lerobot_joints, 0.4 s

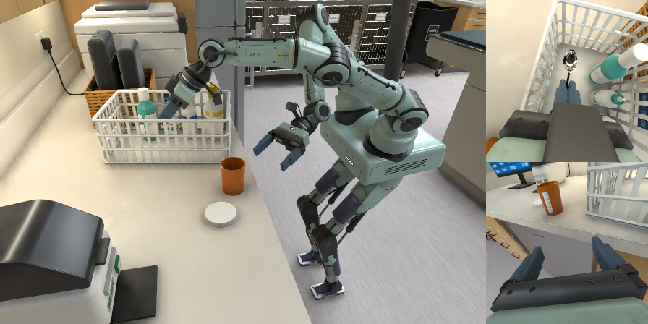R joints -40 45 7 120 24 -56 144, 372 214 1, 80 51 -33, 54 -84 1, 94. L joints -9 47 10 40 -36 51 7, 660 140 113, 64 -4 -77, -12 -99 -5, 6. Torso joints 287. Camera 602 943 489, -17 -82 -55, -98 20 1
{"right_j1.pos": -40.1, "right_j2.pos": 45.5, "right_j3.pos": 7.4, "right_j4.pos": 120.0, "right_j5.pos": 24.2, "right_j6.pos": -56.1, "right_j7.pos": 144.5, "right_grip.pos": 100, "left_j1.pos": -8.7, "left_j2.pos": 46.9, "left_j3.pos": 9.7, "left_j4.pos": 40.2, "left_j5.pos": -36.2, "left_j6.pos": 51.3, "left_j7.pos": 7.4, "left_grip.pos": 6, "t1.pos": 287.3}

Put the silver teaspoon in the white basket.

{"right_j1.pos": -40.1, "right_j2.pos": 45.5, "right_j3.pos": 7.4, "right_j4.pos": 120.0, "right_j5.pos": 24.2, "right_j6.pos": -56.1, "right_j7.pos": 144.5, "right_grip.pos": 100, "left_j1.pos": -5.6, "left_j2.pos": 49.8, "left_j3.pos": 9.4, "left_j4.pos": 46.7, "left_j5.pos": -35.6, "left_j6.pos": 41.3, "left_j7.pos": 9.6, "left_grip.pos": 0, "t1.pos": 287.3}
